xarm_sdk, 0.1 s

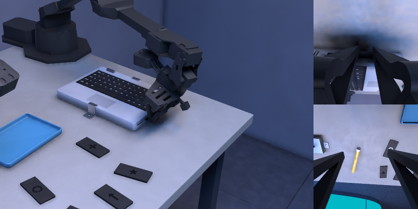R 376 -178 176, 1 -2 -100, 0 100 -2, 66. L 518 254 19, -40 5 -91, -12 -99 0, 20. Camera 938 -631 634, -37 78 -51, 89 46 6
right.set_servo_cartesian([376.0, -178.2, 175.8, -178.7, 0.6, 179.8])
right.set_gripper_position(850)
left.set_servo_cartesian([517.5, 254.3, 19.5, 179.9, 23.8, -6.9])
left.set_gripper_position(259)

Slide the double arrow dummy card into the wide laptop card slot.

right.set_servo_cartesian([375.9, -178.2, 175.7, -178.7, 0.6, 179.8])
left.set_servo_cartesian([514.6, 254.4, 20.7, 179.7, 23.3, -7.2])
